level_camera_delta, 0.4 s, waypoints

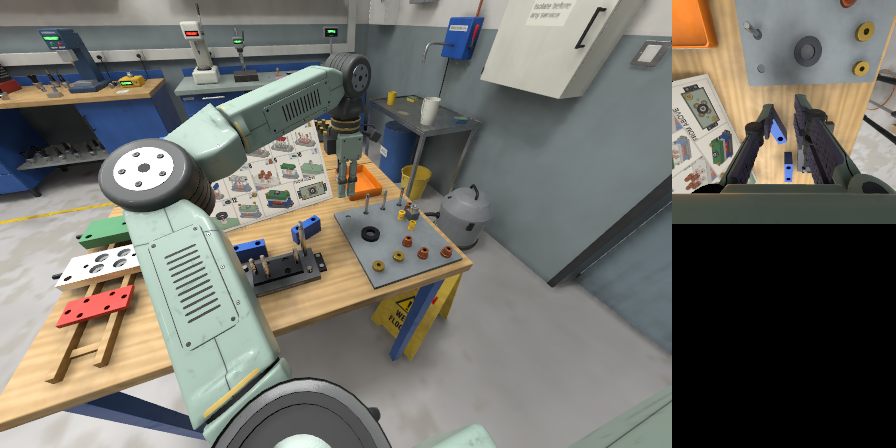R 21 326 499, 0 100 -1, 31 -1 -95, 26. Base. Camera 495, 0 68 74, 100 0 0

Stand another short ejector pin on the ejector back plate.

R569524569502501500500 B500500500
